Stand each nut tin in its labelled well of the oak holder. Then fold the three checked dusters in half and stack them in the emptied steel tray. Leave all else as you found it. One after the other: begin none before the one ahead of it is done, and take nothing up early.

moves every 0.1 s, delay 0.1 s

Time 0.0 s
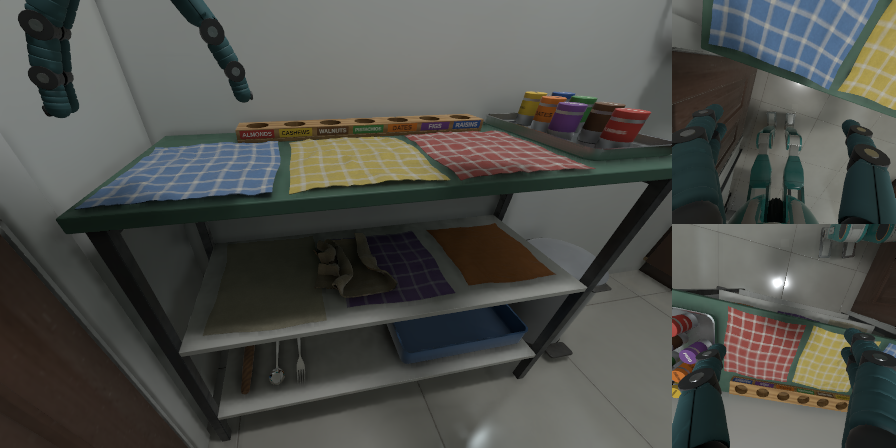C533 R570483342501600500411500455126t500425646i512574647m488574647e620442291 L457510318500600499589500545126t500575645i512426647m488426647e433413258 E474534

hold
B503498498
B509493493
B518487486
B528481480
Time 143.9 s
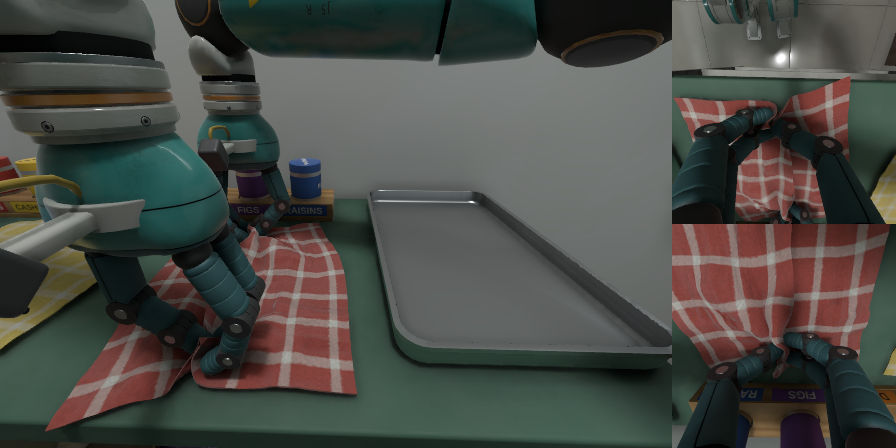C527 R472540326499600500400499492000t500493642i512506644m488506644e543482300 L475539282501600500400501504000t500493641i512480644m488484646e408446287 E497527

Rt500520488i500483492m500483492
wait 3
R502500501 L500498500
R503497501 L500494500
R503491501 L500490500500499500500
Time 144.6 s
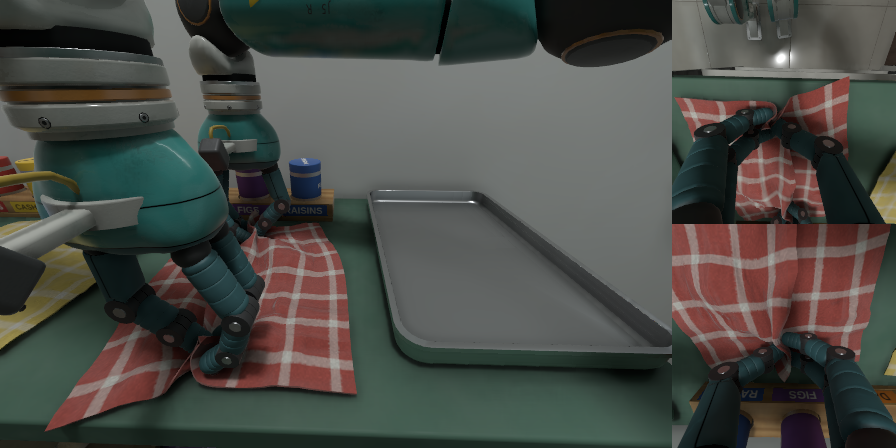C527 R473539326499600499400499492000t500493642i512506644m488506644e543482300 L475538282501600500400501504000t500493641i512481644m488484646e407445287 E497527

R502486501500500499500t500520488 L500487500
R502484501i500483491 L500485500500498501500
R502484500500501499500 L500485500
R503484501 L501485500
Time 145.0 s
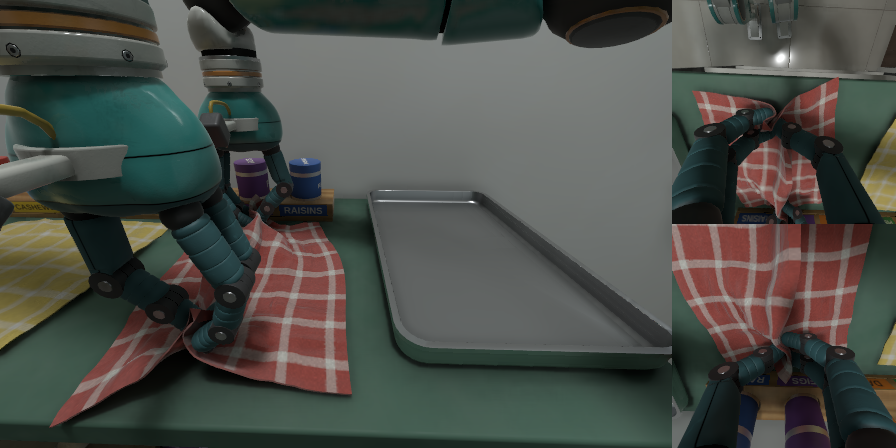C527 R474533327500600500400500492000t500493642i512506644m488506644e544478301 L475532282500600500400500502000t500493641i512481644m488484646e407441286 E497527

R504484501 L502484500
R504484501 L502484500
R503484501500501500500 L502485500
R503484501 L503485500
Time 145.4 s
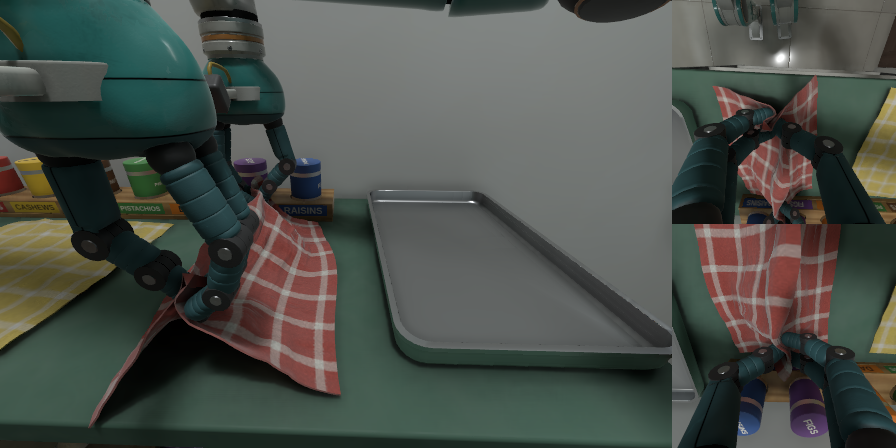C527 R475526327500600500400500493000t500493642i512506644m488506644e545475302 L475525282500600500400500502000t500493641i512481644m488484646e406437284 E497527

R504484501 L503484500
R504484501500501500500 L503484500
R504484501 L502485500e501488497
R503484501 L503485500
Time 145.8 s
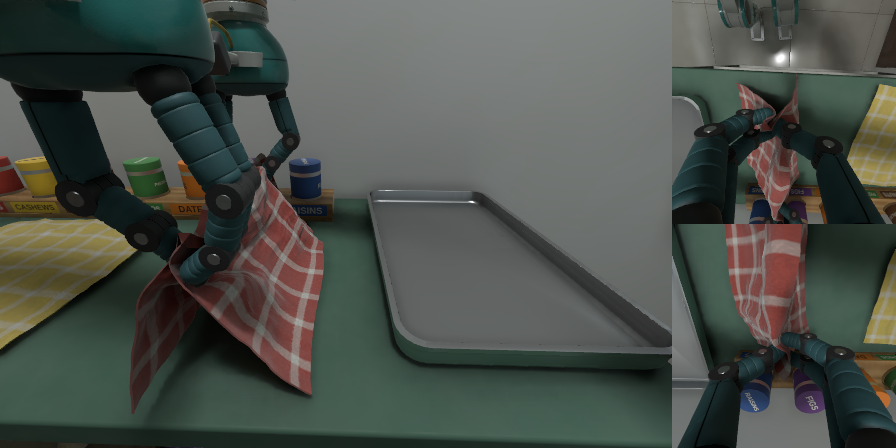C527 R477519327500600500400500495000t500493642i512506644m488506644e546471303 L477518282500600500400500502000t500493641i512481644m488484646e406433283 E497527

R503484501 L503484501
R504485500500501500500 L502485500
R504484501 L502484500
R504485501 L503485500
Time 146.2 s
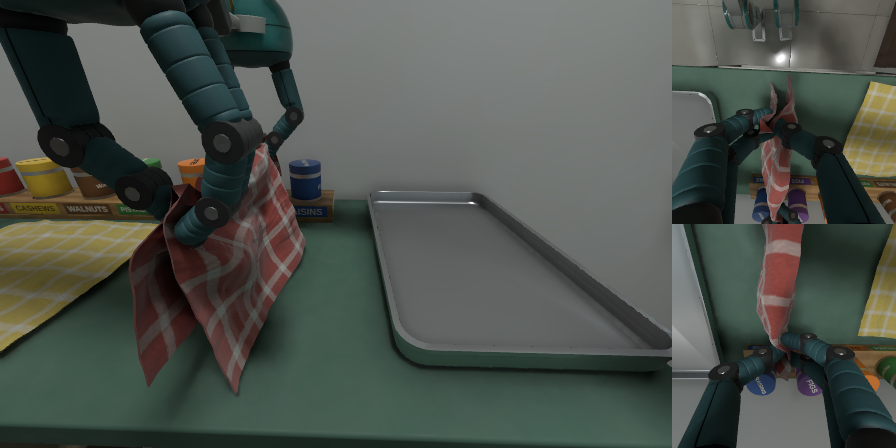C527 R479512328500600500400500495000t500493642i512506644m488506644e548468303 L478511282500600500400500502000t500493641i512481644m488484646e406429281 E497527

R503487501 L502488500
R502490501500501500500e502489502 L502491500
R501494501e503488502 L501494500
hold
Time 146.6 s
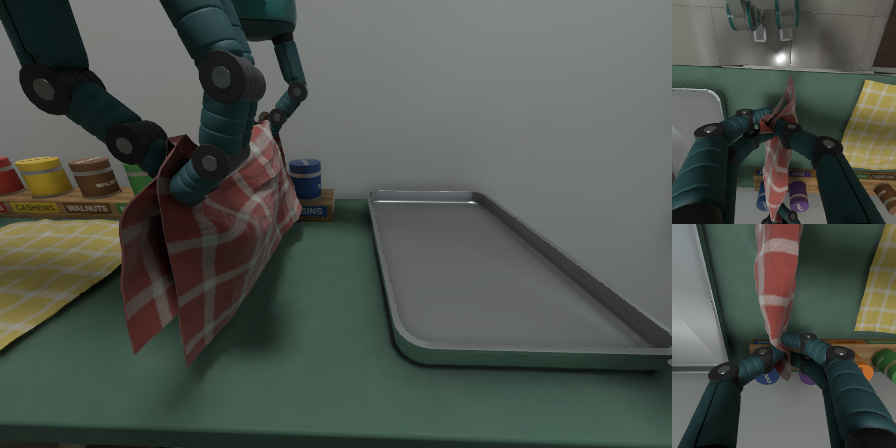C527 R480508328500600500400500496000t500493642i512506644m488506644e549463304 L479507283500600500400500502000t500493641i512481644m488484646e406428280 E497527

hold
R500500500
hold
hold
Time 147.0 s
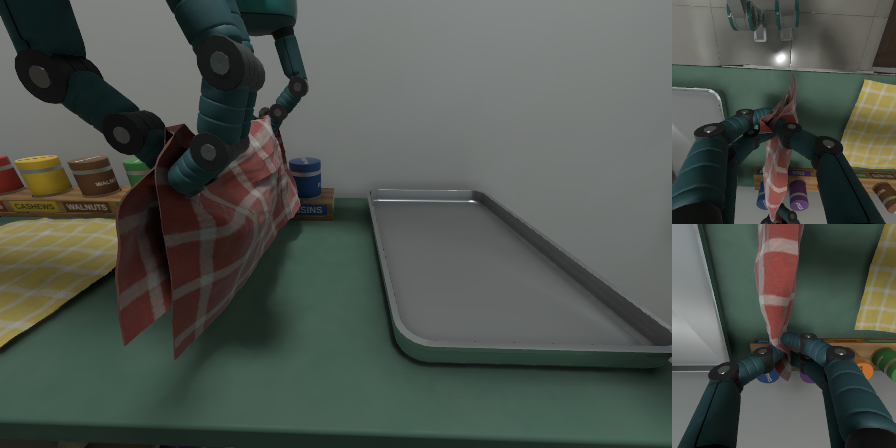C527 R480507328500600500400500496000t500493642i512506644m488506644e549462304 L479506283500600500400500502000t500493641i512481644m488484646e406427280 E497527

hold
hold
R504500500 L504500500e505496501
R508499500 L508500500
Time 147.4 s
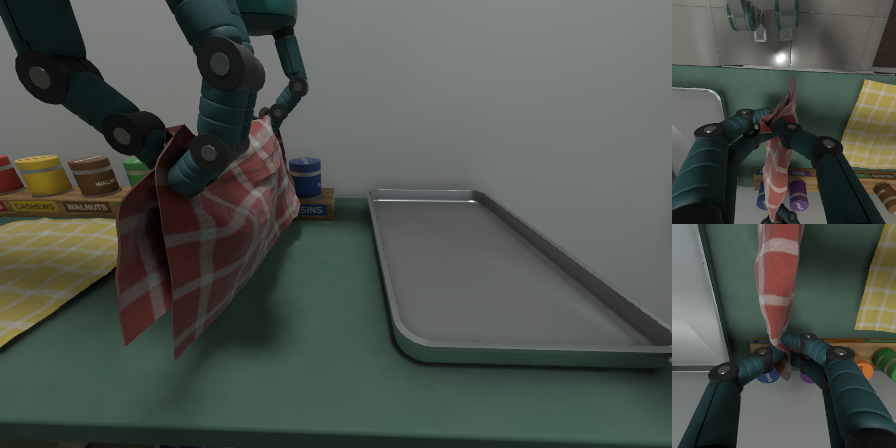C527 R480507328500600500400500496000t500493642i512506644m488506644e549462304 L479506283500600500400500502000t500493641i512481644m488484646e407426280 E497527

R514499501500501500500 L514500500
R518500501500502500500 L517500500
R520499501500502500500e521497502 L520499501500499500500
R521498501500502500500e523491501 L521500502
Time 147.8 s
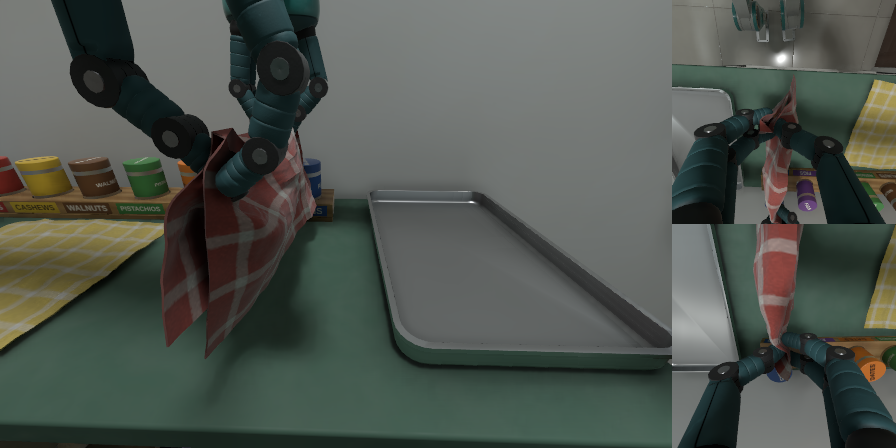C527 R487507328500600500400500499000t500493642i512506644m488506644e557462305 L486506283500600500400500501000t500493641i512481644m488484646e414426284 E497527

R522499502500502500500e522493500 L520501504
R521499504 L519500506500500500500
R520502506499501500500 L518502507
R519501508 L518502509
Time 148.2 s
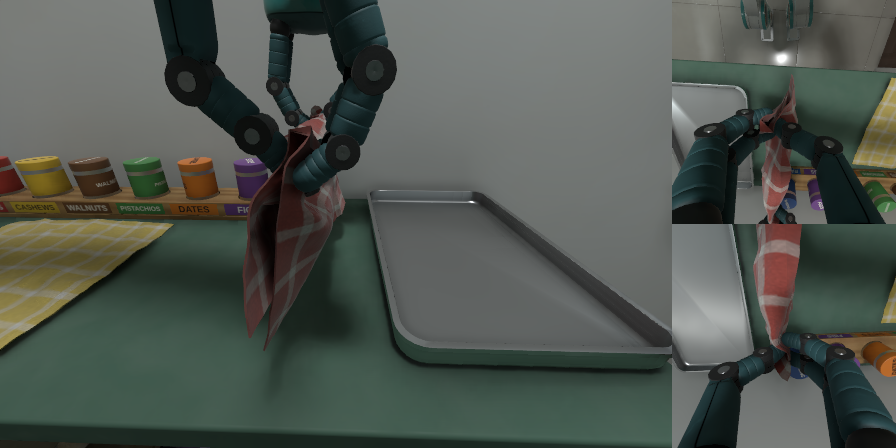C527 R496507330500600500400500501000t500493642i512506644m488506644e565461305 L495507285500600500400500501000t500493641i512481644m488484646e423427287 E497527

R518502510 L517503511
R517503511 L516503513
R517504513 L516503514e516502504
R516504514 L516503514
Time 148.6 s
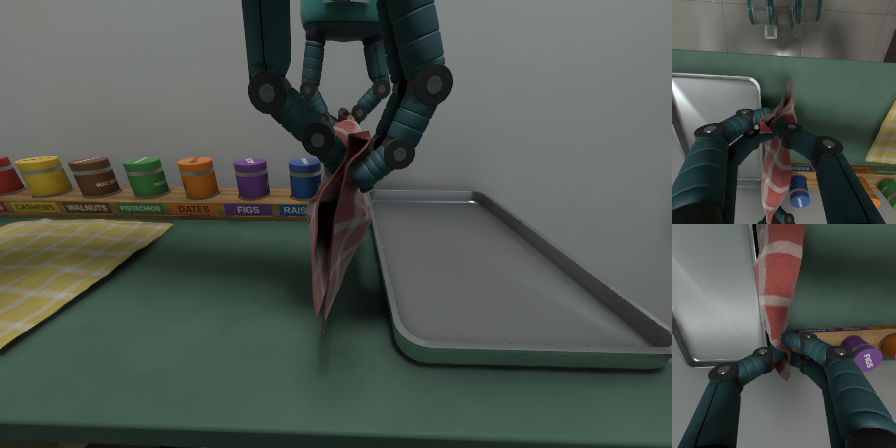C527 R504508335500600500400500501000t500493642i512506644m488506644e571461304 L502508291500600499400500501000t500493641i512481644m488484646e430429290 E497527

R516503513 L516504512
R517503512 L517504510
R518504510 L518504509
R519505508 L518504507
